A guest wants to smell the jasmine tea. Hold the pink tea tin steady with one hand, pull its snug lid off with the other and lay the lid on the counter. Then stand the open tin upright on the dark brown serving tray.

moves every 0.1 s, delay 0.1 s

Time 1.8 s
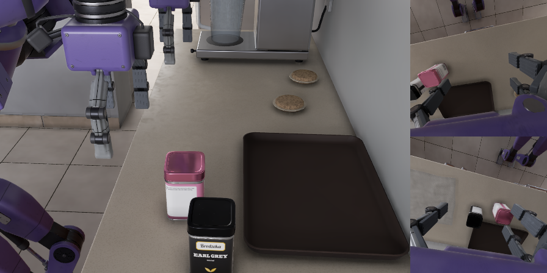C532 R468582384500600500503500600128e391536353 L482589479500600500503500600128e464542560

hold
L500501499499499501500
L501502497498498502500
L502505494496495504500
L502508491494491506500
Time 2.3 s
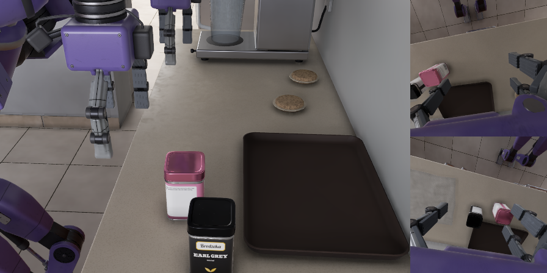C532 R468582384500600500503500600128e391536353 L483589478498600498501502600128e464543560

L502509489493489508500
L503510487492488508500
R501501501500499500500 L503511486491488509500
R502501503500496500500 L503512487491488509500
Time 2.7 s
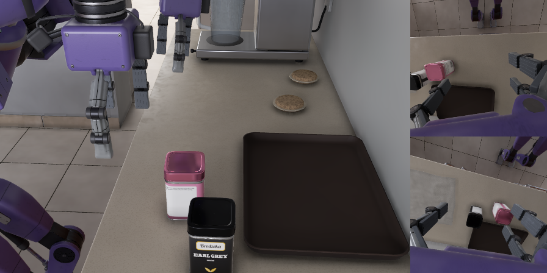C532 R469582384500600500503500600128e391536353 L484593473488598486483512598128e466547561

R504503507500492500500 L503511487491487509500
R506504510500488500500 L503511487491487509500
R507506513500484500500 L503512487490487509500
R508506514500482500500 L503512486490488509500e500512508
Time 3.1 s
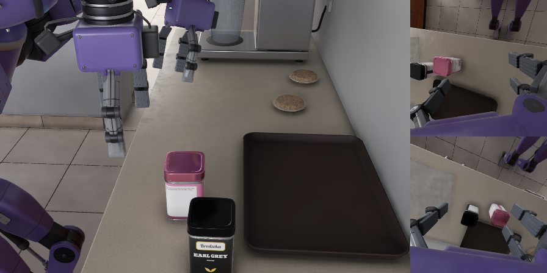C532 R471584387500600500489500599128e393535354 L485598467479593469462521590128e467553563

R509506515500482500500 L503511487491488509500
R509506515501482500500 L503511487491487509500
R509507515501481500500 L503512487491487509500
R509507515500481499500 L503512487491488509500
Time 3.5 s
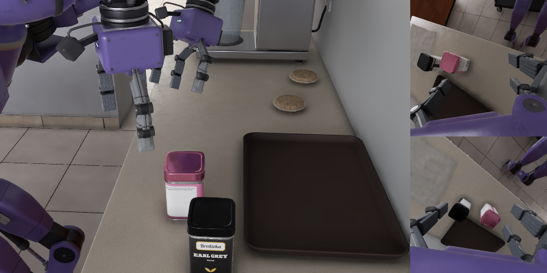C532 R474586394499600500461500592128e398532358 L486604461474584453443526578128e467559566

R509506515500482499500 L503511487491488509500
R508506515501482500500 L502512487490487509500
R508506515501482500500 L502512488490487509500
R509506515500482499500 L503512488491488509500
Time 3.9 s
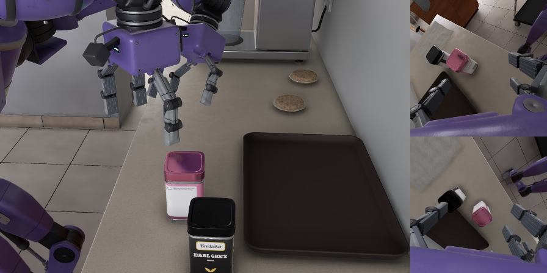C532 R478589400499600500437500578128e402529362 L487609455473573437426526561128e467567570

R509506515500481499500 L503512488491488509500
R509507514500481500500 L502513488491487509500
R509507514501482500500e514502504 L502512488491487509500
R509507515501482500500e514504503 L502512488491488509500
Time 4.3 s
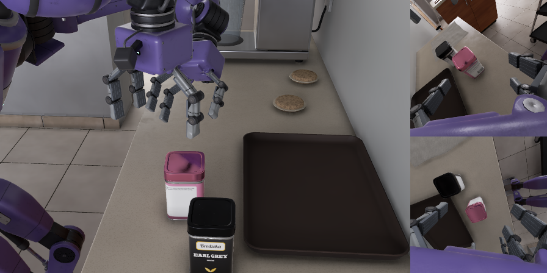C532 R482592407500600499417500556128e407526366 L489614450478560423412522542128e466574573

R509507514500482500500e513501506 L502513488491488508500
R509506515500481500500e514503505 L501514489491487509500
R508506516501481499500e514505503 L502513490491487509500
R508507515501482499500e513502506 L502513490491487509500
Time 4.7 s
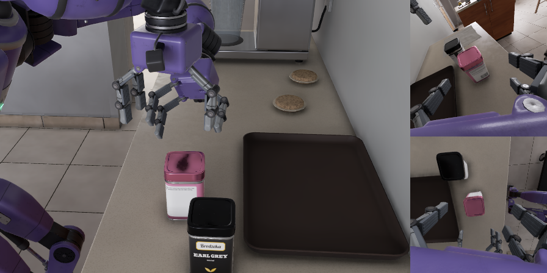C532 R486595414500600500404500527128e416528369 L490620444488545411403512520128e465584576

R508506514500483500500e513502507 L501513490491488508500
R508506513500484500500e514505505 L500512491492489508500
R507505510500487500500e510506502 L501510493493491506500
R504503506500491500500 L501506495495494504500
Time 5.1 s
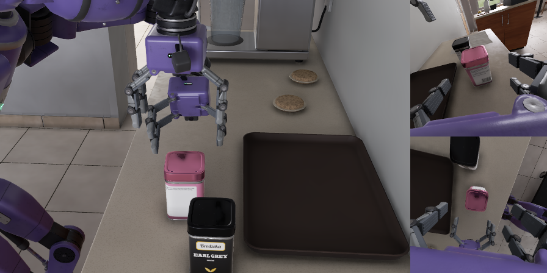C532 R489598419500600500400500506128e420529371 L490625441497534406400503504128e464589577

R502501503 L500504498
R500500502501499499500
L500500500500500500500
R500500499500500500500
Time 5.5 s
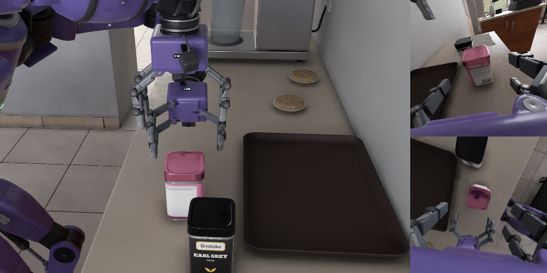C532 R490598421500600500400500500128e422530372 L490626440500531405400500500128e464592577

hold
hold
R500503500 L500502498
R500507500 L499504494
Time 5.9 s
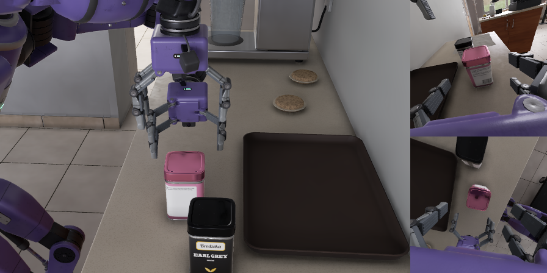C532 R490598421500600500400500500128e422530372 L490626440500531405400500500128e464592577

R500515500 L500509486
R500523500 L501513479500499500500
R500529500 L500517474
R500532500 L500517472
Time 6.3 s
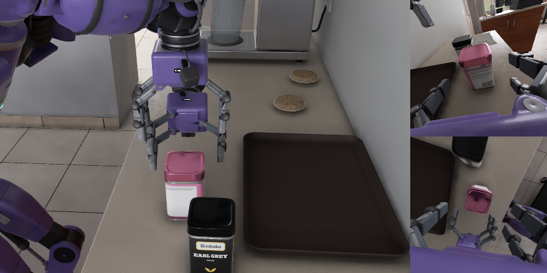C532 R490606421500600500400500500128e423531372 L490631433501531405400500499128e467594572

R500529500 L500516476
R500523500 L500512483
R500515500 L500507489
R499509500 L500504494
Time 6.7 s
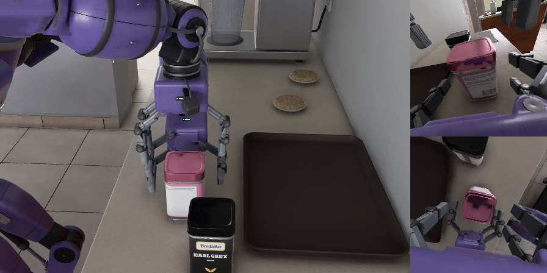C532 R490618421500600500400500500128e426533372 L490637423501531405400500499128e471597563

L500502497
hold
hold
R501500500 L500500501500500500460
R501501500 L500500500500500500460
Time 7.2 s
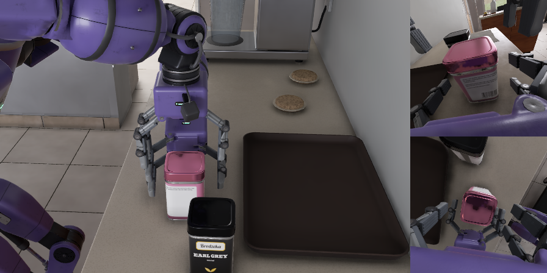C532 R490619421500600500400500500128e426534371 L490638422501531405400500499128e472597561

R500502500 L500500500500500500460
hold
hold
R500500500500499500460 L500500500500500500460
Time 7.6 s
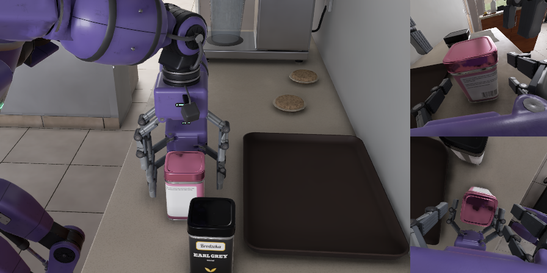C532 R490620421500600500400500500128e426534371 L490638422501531405400500499118e472597561

R500500500500499500460 L500500500500500500460
R500500500500500500460 L500500500500500500460
L500500500500500500490
R500500500500500500460 L500500500500500500490
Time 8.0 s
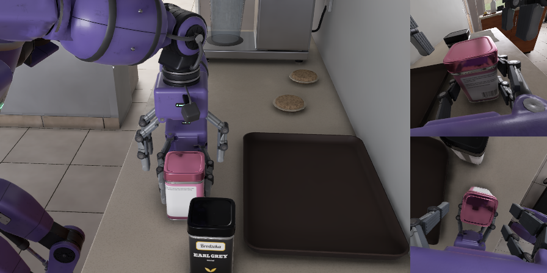C532 R490620421500600500400500499118e426534371 L490638422501531405400500499073e472597561

R500500500500500500460 L500500500500500500490
R500500500500500500460
R500500500500500500460
R500500500500500500460
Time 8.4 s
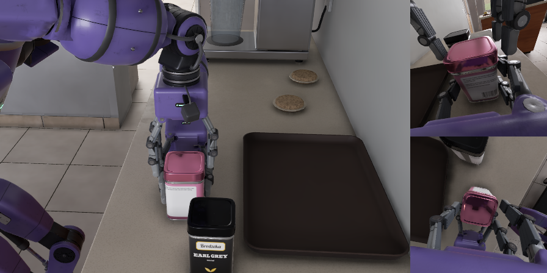C532 R490620421500600500400500499083e426534371 L490638422501531405400500499073e472597561

R500500500500500500490
R500500500500500500490
R500500500500500500490
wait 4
R500499500 L500501500
R500497500
R500494500 L500503500
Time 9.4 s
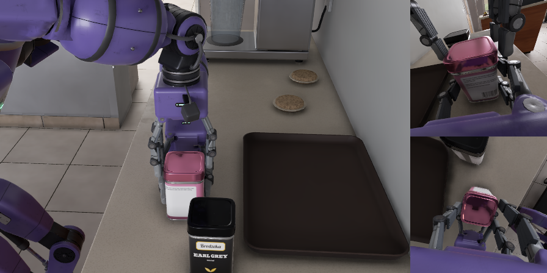C532 R490620421500600500400500499081e426534371 L490638422501531405400500499073e472597561

R500493501
R500493500
R500491500
R500488500
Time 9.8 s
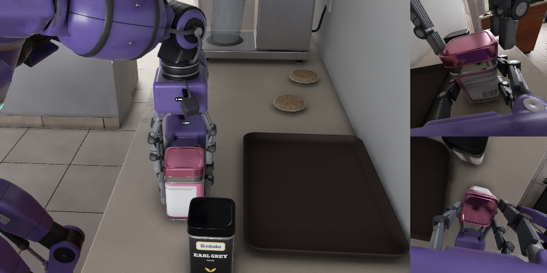C532 R490617421500600500400500499081e425533371 L490638422501531405400500499073e472598561

R500486500
R500487500 L500502500
R501489500 L500501500
R501492500
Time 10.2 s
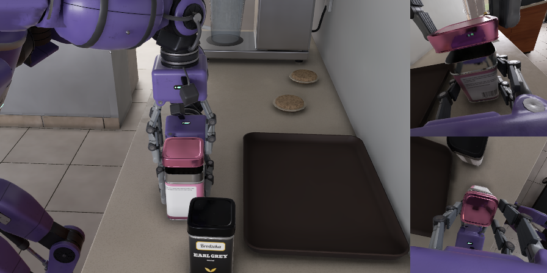C532 R490611421500600500400500499081e424532371 L490638422501531405400500499073e472598561

R501494500 L500500500
R500497500
hold
hold
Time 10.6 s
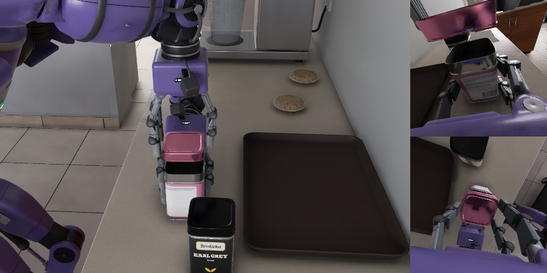C532 R490608421500600500400500499081e423532371 L490638422501531405400500499073e472597561

hold
R495500497
R489500492
R479500484
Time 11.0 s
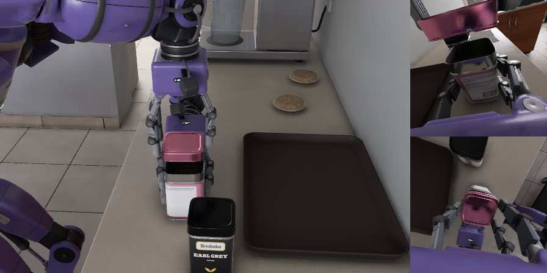C532 R489608420500600500400500499081e423532370 L490638422501531405400500499073e472597561

R469501477
R463503473
R462507472
R466519475
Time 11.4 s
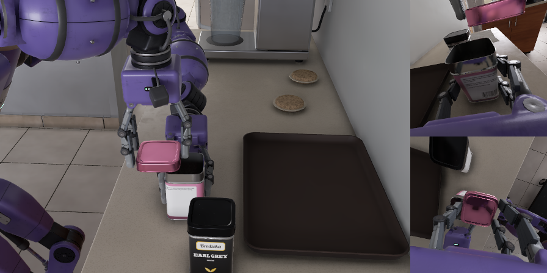C532 R477609411501600500400501499081e412539358 L490638422501531405400500499073e472597561

R472532480
R480542486 L500500500
R488546492
R495544496
